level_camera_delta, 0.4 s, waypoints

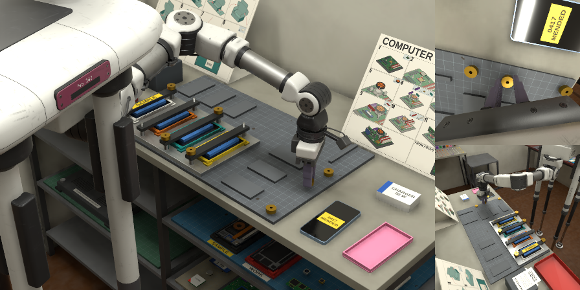R 210 1039 1457, 1 100 0, -34 0 -94, 23. Base. Camera 1929, -1 54 84, 100 2 0

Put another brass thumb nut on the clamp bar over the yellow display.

R489442516500492500493 B500500500
